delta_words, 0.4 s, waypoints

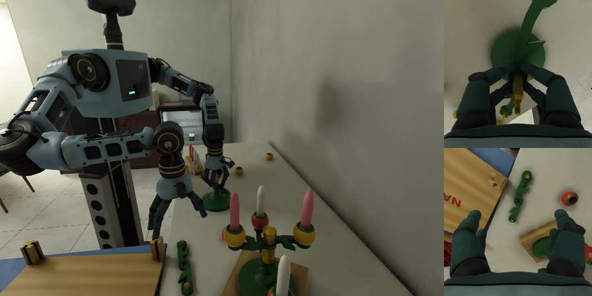R -122 368 464, 0 100 0, 82 0 57, 112, tips 19 -66 131, 19 66 131, -19 66 131, -19 -66 131. L -33 448 774, 0 100 0, -67 0 -74, 9, tips 19 12 130, 19 -13 130, -19 -13 130, -19 12 130. Base. Camera 532, -1 35 94, 100 2 0

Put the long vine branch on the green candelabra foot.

R down 2 close 6t500507500i500492500m500493500r500507500 L right 0 tipaway 0 close 9t500497499i500507498m501505497r501494498 B500499500
